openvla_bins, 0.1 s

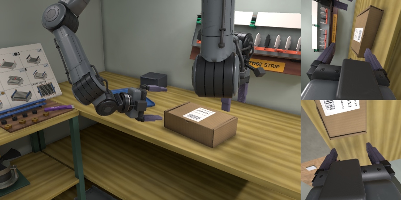R 292 10 987, 3 93 38, 72 -28 64, 94. L 34 13 1003, 86 3 51, -15 97 21, 94. Base. Camera 512, 0 -94 -35

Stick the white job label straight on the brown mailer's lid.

129 128 127 128 128 128 255 128 128 128 128 128 128 255 128 128 128
